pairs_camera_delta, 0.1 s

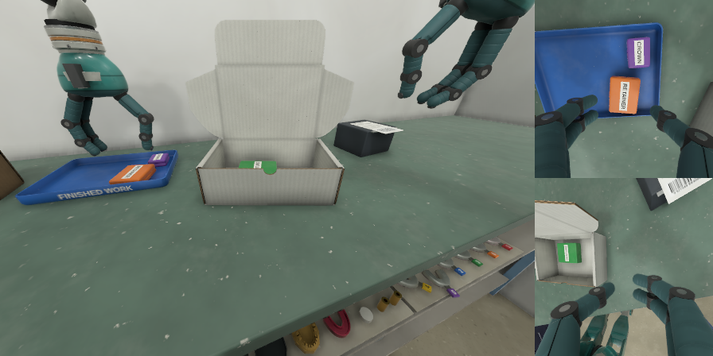R 231 -131 268, -26 76 59, 97 19 17, 24, tips 0 -21 146, 12 20 146, -12 20 147. L -287 -67 351, 0 86 51, 99 -8 14, 72, tips 0 45 145, 12 -44 147, -12 -44 147. Base. Head 0 30. Camera 1062, 0 -87 -50

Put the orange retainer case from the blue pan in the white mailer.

R: position x=+0 y=+0 z=+0 grip=-1 thumb thumb_x=+0 thumb_y=+0 thumb_z=+0 index index_x=+0 index_y=+1 index_z=+0 middle middle_x=+0 middle_y=-1 middle_z=+0 | L: position x=+0 y=+11 z=+5 rotation rx=+0.0 ry=+0.4 rz=+0.2 grip=+1 thumb thumb_x=+0 thumb_y=+0 thumb_z=+0 index index_x=+0 index_y=+0 index_z=+0 middle middle_x=+0 middle_y=+0 middle_z=+0 | base forward=+0 left=+0 turn_left=+0.0
